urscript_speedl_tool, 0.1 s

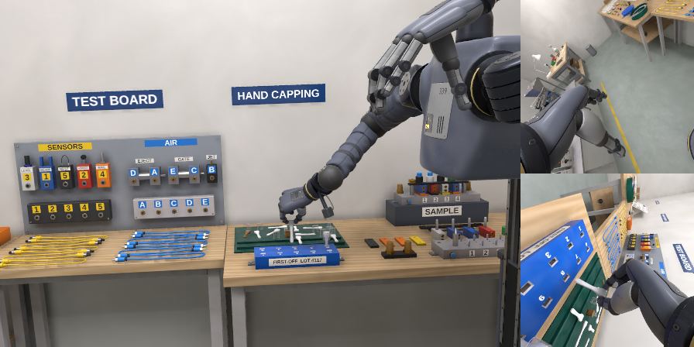R 80 396 1437, -4 74 67, -100 -1 -5, 7, tips 16 29 125, 16 57 126, 7 45 63, -10 43 56, -22 42 50. L 213 20 635, 0 100 0, 100 0 2, 96, tips 15 12 123, 21 -106 124, 4 -106 125, -13 -107 122, -28 -104 102. Base. Camera 505, -1 17 99, 100 4 0

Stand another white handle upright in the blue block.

speedl(in_tool([0.047, -0.012, -0.070, -0.01, -0.73, -0.01]), a=5) # right
rq_move(255) # right
set_thumb([0.000, 0.000, 0.000]) # right
set_index([0.000, 0.000, 0.000]) # right
set_middle([0.000, 0.000, 0.000]) # right
set_ring([0.000, 0.000, 0.000]) # right
set_little([0.000, 0.000, 0.000]) # right
speedl(in_tool([0.000, 0.000, 0.000, 0.00, 0.00, 0.00]), a=5) # left
rq_move(0) # left
set_thumb([0.000, 0.000, 0.000]) # left
set_index([0.000, 0.000, 0.000]) # left
set_middle([0.000, 0.000, 0.000]) # left
set_ring([0.000, 0.000, 0.000]) # left
set_little([0.000, 0.000, 0.000]) # left
set_base([0.000, 0.000, 0.00])
